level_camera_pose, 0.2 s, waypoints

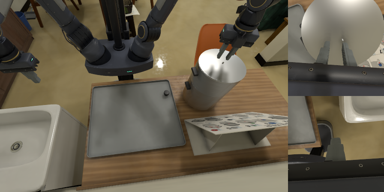R -447 444 338, 0 100 0, -99 0 -11, 0. L 345 399 434, -1 100 0, 97 1 -26, 26. Base. Camera 735, 1 86 51, 100 -1 0
R388611334500600500401500489000 L586600359499600500597501474026 B500500500

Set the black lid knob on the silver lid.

L573595359499600500600501501033
